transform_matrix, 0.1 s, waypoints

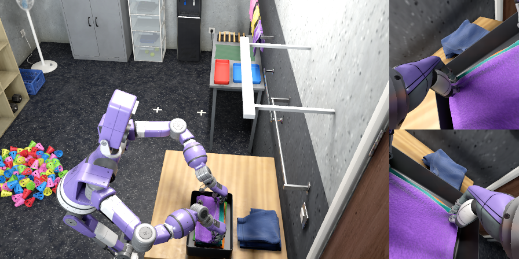R 622 -176 860, -6 0 -100, 100 -2 -6, 0, tips 15 36 124, 22 52 126, 4 51 124, -13 47 122. L 625 32 859, -6 0 -100, -100 2 6, 3, tips 15 -36 124, 22 -54 127, 5 -55 127, -12 -47 121. Base. Camera 567 -1135 2391, -5 75 -66, 100 9 2
right matrix: 0.017 0.998 -0.064 0.622 1.000 -0.017 0.004 -0.176 0.003 -0.065 -0.998 0.860; gripper: 0.000; thumb: 0.015 0.036 0.124; index: 0.022 0.052 0.126; middle: 0.004 0.051 0.124; ring: -0.013 0.047 0.122
left matrix: -0.019 -0.998 -0.064 0.625 -1.000 0.019 0.000 0.032 0.001 0.064 -0.998 0.859; gripper: 0.003; thumb: 0.015 -0.036 0.124; index: 0.022 -0.054 0.127; middle: 0.005 -0.055 0.127; ring: -0.012 -0.047 0.121
base: 0.000 0.000 0.000

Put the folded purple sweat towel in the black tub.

right matrix: 0.017 0.999 -0.051 0.627 1.000 -0.017 0.005 -0.177 0.004 -0.051 -0.999 0.853; thumb: 0.020 0.072 0.106; index: 0.019 0.027 0.113; middle: 0.004 0.042 0.119
left matrix: -0.018 -0.998 -0.055 0.632 -1.000 0.018 -0.001 0.031 0.002 0.055 -0.999 0.853; gripper: 0.000; thumb: 0.020 -0.072 0.106; index: 0.019 -0.029 0.115; middle: 0.005 -0.040 0.119; ring: -0.012 -0.048 0.121
